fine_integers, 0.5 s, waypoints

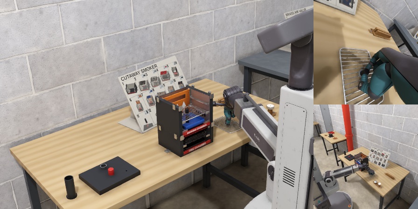R 628 -271 8, -3 2 -100, 72 -70 -3, 0, tips 18 34 104, 19 59 104, 7 33 77, -8 29 69, -17 30 60. Base. Camera -634 1067 959, 74 -53 -41, -60 -80 -6
62792,-27079,847,-28717,-12127,282,0,1802,3415,10434,1864,5947,10413,683,3266,7668,-806,2915,6948,-1665,3031,5989,0,0,0

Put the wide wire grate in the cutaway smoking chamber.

62770,-27034,8665,-28731,-12130,275,8,1806,3998,10075,2065,5189,9975,690,3173,6992,-795,2843,6338,-1671,3145,5701,-3,-14,1
